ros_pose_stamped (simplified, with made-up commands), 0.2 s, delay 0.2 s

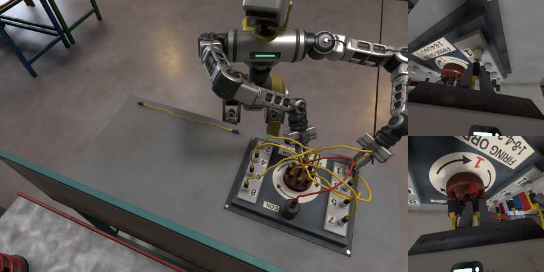R 428 157 139, 61 23 -76, -36 93 0, 15. L 441 350 128, 29 -48 -83, 85 52 0, 15. Base. Camera 985 -142 1033, -59 -9 -80, -7 100 -5
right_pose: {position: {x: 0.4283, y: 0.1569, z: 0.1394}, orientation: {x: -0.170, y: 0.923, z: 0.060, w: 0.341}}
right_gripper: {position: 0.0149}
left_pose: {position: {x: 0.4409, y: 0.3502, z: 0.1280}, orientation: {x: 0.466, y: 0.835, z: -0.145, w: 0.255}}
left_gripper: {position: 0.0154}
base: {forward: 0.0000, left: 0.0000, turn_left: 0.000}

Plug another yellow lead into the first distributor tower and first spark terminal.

right_pose: {position: {x: 0.4285, y: 0.1567, z: 0.1199}, orientation: {x: -0.171, y: 0.924, z: 0.060, w: 0.337}}
right_gripper: {position: 0.0000}
left_pose: {position: {x: 0.4409, y: 0.3502, z: 0.1091}, orientation: {x: 0.467, y: 0.835, z: -0.145, w: 0.252}}
left_gripper: {position: 0.0000}
base: {forward: -0.0001, left: 0.0000, turn_left: 0.000}
